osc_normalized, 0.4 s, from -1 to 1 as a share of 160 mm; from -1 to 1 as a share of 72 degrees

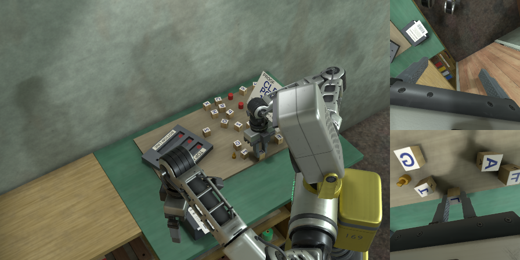R 237 -347 42, -12 12 -99, -70 -71 0, 25. L 372 233 448, 0 0 -100, 0 100 0, 110. Base. Camera 160 836 1453, 18 -65 -74, -97 -23 -4

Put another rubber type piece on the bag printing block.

[0.002, 0.002, 0.129, 0.000, 0.000, 0.014, 1.00, 0.000, 0.000, 0.000, 0.000, 0.000, 0.000, -1.00, 0.000, 0.000, 0.000]
